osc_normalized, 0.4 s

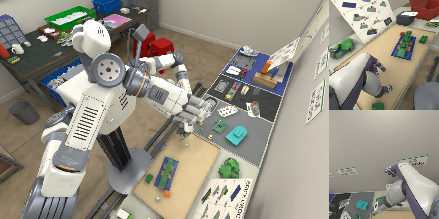R 485 6 724, 21 76 -62, 97 -24 4, 96, tips 15 -12 123, 21 106 124, 4 106 125, -13 107 122, -28 104 102. L 358 235 81, -25 -38 -89, -84 54 1, 26, tips 15 -18 125, 15 -75 125, 6 -43 74, -10 -40 66, -22 -39 60. Base. Camera 610 -297 1052, -37 53 -77, 82 57 0

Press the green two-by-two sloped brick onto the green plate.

[0.000, 0.000, 0.000, 0.000, 0.000, 0.000, -1.00, 0.000, 0.000, 0.000, 0.000, 0.000, 0.000, 0.000, 0.000, 0.000, 0.000, 0.000, 0.000, 0.000, 0.000, 0.000, -0.083, 0.374, -0.034, -0.129, 0.102, -0.290, 0.45, 0.000, 0.000, 0.000, 0.000, 0.000, 0.000, 0.000, 0.000, 0.000, 0.000, 0.000, 0.000, 0.000, 0.000, 0.000, 0.000, 0.000, 0.000]
